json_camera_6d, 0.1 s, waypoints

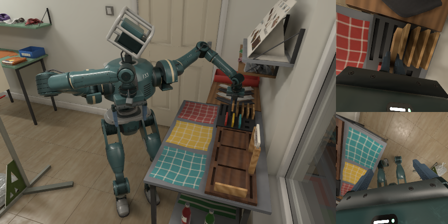R -156 34 948, -2 85 52, -91 20 -36, 110. L 454 -70 1569, 9 64 76, 96 15 -24, 11. Base. Camera 1629, 2 -85 -52
{"right": {"position": [-0.156, 0.034, 0.948], "rotation": [0.410, 0.483, -0.774, -0.912, 0.200, -0.358], "gripper": 0.110}, "left": {"position": [0.454, -0.070, 1.569], "rotation": [0.267, -0.754, 0.600, 0.960, 0.150, -0.239], "gripper": 0.011}, "base": [0.000, 0.000, 0.000]}

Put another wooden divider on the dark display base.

{"right": {"position": [-0.156, 0.034, 0.948], "rotation": [0.410, 0.483, -0.774, -0.912, 0.201, -0.358], "gripper": 0.110}, "left": {"position": [0.430, -0.043, 1.510], "rotation": [0.267, -0.758, 0.595, 0.960, 0.153, -0.235], "gripper": 0.000}, "base": [0.000, 0.000, -0.001]}
